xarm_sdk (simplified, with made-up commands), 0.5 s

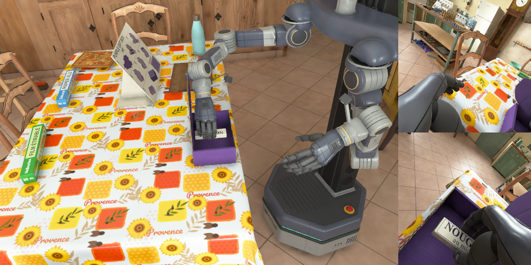R 558 26 832, 0 0 -100, 19 98 0, 31, tips 15 24 124, 21 72 125, 4 69 126, -13 68 121, -28 68 109. L 394 322 929, 57 -65 -50, -75 -66 0, 96, tips 15 12 123, 21 -106 124, 4 -106 125, -12 -107 122, -28 -105 102. Base. Camera 826 941 1593, -18 -76 -62, -95 30 -8
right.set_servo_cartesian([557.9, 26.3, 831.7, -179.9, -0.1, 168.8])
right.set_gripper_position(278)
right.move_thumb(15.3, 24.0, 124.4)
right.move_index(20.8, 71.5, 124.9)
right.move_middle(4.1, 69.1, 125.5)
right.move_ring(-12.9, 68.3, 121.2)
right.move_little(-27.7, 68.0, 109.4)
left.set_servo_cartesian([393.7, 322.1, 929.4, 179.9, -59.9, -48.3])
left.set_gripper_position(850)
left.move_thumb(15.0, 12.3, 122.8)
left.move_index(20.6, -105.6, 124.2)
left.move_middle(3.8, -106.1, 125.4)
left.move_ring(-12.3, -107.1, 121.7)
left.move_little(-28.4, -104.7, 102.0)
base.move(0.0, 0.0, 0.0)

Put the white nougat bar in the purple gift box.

right.set_servo_cartesian([558.5, 26.1, 781.6, -179.9, 0.3, 169.4])
right.set_gripper_position(145)
right.move_thumb(13.2, 34.2, 122.3)
right.move_index(20.8, 70.7, 124.7)
right.move_middle(3.9, 63.0, 123.7)
right.move_ring(-12.7, 67.1, 121.2)
right.move_little(-27.6, 67.8, 109.4)
left.set_servo_cartesian([393.7, 322.0, 929.4, 180.0, -59.8, -48.4])
left.move_thumb(15.1, 12.1, 122.6)
left.move_index(20.7, -105.5, 124.3)
left.move_middle(3.9, -106.1, 125.5)
left.move_ring(-12.4, -106.3, 121.7)
left.move_little(-28.2, -104.1, 102.0)
base.move(0.0, 0.2, 0.0)
